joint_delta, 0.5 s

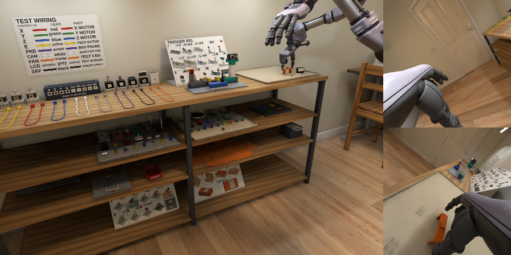R joints -11 57 71 101 -54 -76, 341 -586 901, 0 1 -100, 78 63 1, 56, tips 15 -2 125, 25 95 126, 5 43 74, -11 40 66, -27 37 59. L joints 10 16 130 155 106 -144, 472 334 1141, 12 23 -97, -62 -74 -25, 96, tips 15 12 123, 26 -105 124, 5 -106 125, -16 -106 122, -40 -102 103. Torso joints 701. Base. Camera 552 1267 1236, 23 -89 -39, -97 -23 -5

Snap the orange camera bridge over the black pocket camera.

R529470463476485477501t500500500i500500500m500500500r500500500l500500499 L500500500501500500500
